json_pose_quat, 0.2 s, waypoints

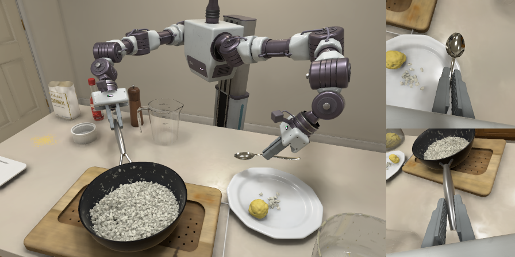R 613 325 120, 9 79 -60, 99 -12 -1, 16. L 263 634 94, 43 -37 -83, -68 -74 -2, 6. Camera 747 1030 544, -44 -73 -52, -87 50 3
{"right": {"position": [0.613, 0.325, 0.120], "rotation": [0.300, -0.673, -0.590, -0.331], "gripper": 0.016}, "left": {"position": [0.263, 0.634, 0.094], "rotation": [0.097, 0.889, -0.349, 0.279], "gripper": 0.006}}

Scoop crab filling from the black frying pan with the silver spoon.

{"right": {"position": [0.612, 0.325, 0.120], "rotation": [0.302, -0.671, -0.592, -0.330], "gripper": 0.001}, "left": {"position": [0.272, 0.631, 0.098], "rotation": [0.098, 0.894, -0.336, 0.279], "gripper": 0.000}}
